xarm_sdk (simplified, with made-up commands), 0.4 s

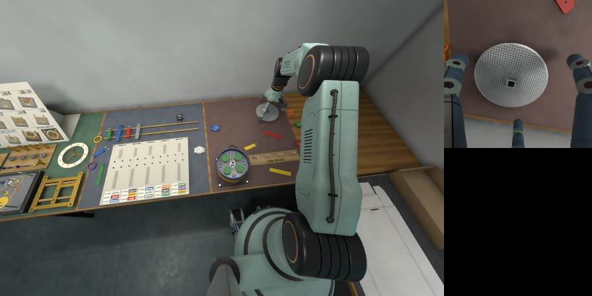R 593 -124 855, 0 0 -100, 25 97 0, 142, tips 0 -82 147, 71 41 147, -71 41 146. Base. Head -6 63. Camera 36 203 1510, 45 -5 -89, -11 -99 0
arm.set_servo_cartesian([592.5, -123.6, 855.3, 179.8, -0.3, 165.5])
arm.set_gripper_position(850)
arm.move_thumb(0.0, -82.2, 147.1)
arm.move_index(70.6, 40.9, 146.9)
arm.move_middle(-71.1, 41.3, 146.3)
base.move(0.0, 0.0, 0.0)
head.move(-6.0, 62.8)

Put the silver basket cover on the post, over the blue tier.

arm.set_servo_cartesian([598.6, -127.8, 849.7, 179.9, 0.2, 165.5])
arm.set_gripper_position(847)
arm.move_thumb(0.0, -81.7, 147.1)
arm.move_index(70.5, 41.0, 146.9)
base.move(0.2, 0.0, 0.0)
